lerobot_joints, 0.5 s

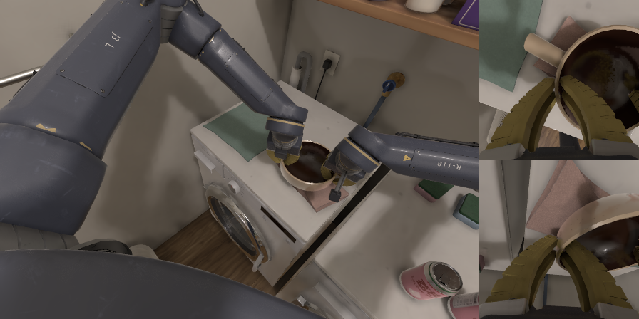R joints 78 32 -99 118 -157 98 -105, 552 -110 57, 36 -1 -93, 21 97 8, 5. L joints 102 17 -129 111 -132 62 92, 565 54 57, 31 -5 -95, 4 -100 6, 4. Head 21 52. Camera 90 27 628, 57 22 -79, 36 -93 0
{"right_j1.pos": 78.4, "right_j2.pos": 32.1, "right_j3.pos": -99.3, "right_j4.pos": 118.1, "right_j5.pos": -157.4, "right_j6.pos": 97.9, "right_j7.pos": -105.4, "right_grip.pos": 4, "left_j1.pos": 101.7, "left_j2.pos": 16.5, "left_j3.pos": -129.0, "left_j4.pos": 111.4, "left_j5.pos": -131.6, "left_j6.pos": 61.9, "left_j7.pos": 91.8, "left_grip.pos": 4, "pan.pos": 21.1, "tilt.pos": 52.0}

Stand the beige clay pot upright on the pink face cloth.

{"right_j1.pos": 78.5, "right_j2.pos": 32.2, "right_j3.pos": -99.3, "right_j4.pos": 118.2, "right_j5.pos": -157.3, "right_j6.pos": 97.6, "right_j7.pos": -105.8, "right_grip.pos": 40, "left_j1.pos": 101.6, "left_j2.pos": 16.5, "left_j3.pos": -129.0, "left_j4.pos": 111.4, "left_j5.pos": -131.7, "left_j6.pos": 61.9, "left_j7.pos": 91.7, "left_grip.pos": 39, "pan.pos": 21.1, "tilt.pos": 52.0}
